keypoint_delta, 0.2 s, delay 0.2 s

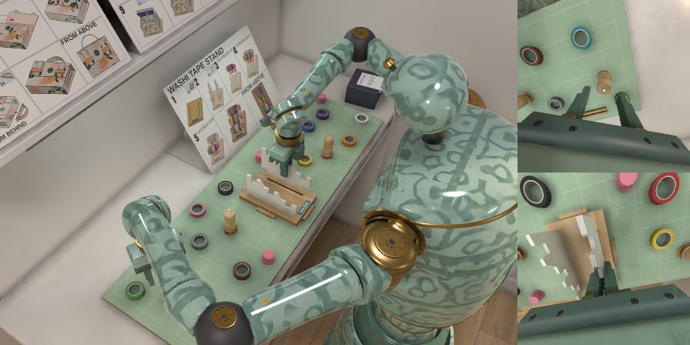R 81 955 899, 0 100 0, 54 0 84, 5. L -211 924 549, 1 100 -1, -89 1 -46, 48. Base. Camera 1048, 0 73 68, 100 0 0

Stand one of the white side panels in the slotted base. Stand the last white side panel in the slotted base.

R500519499503499503498499495 L502533497497499501497500501 B500500500
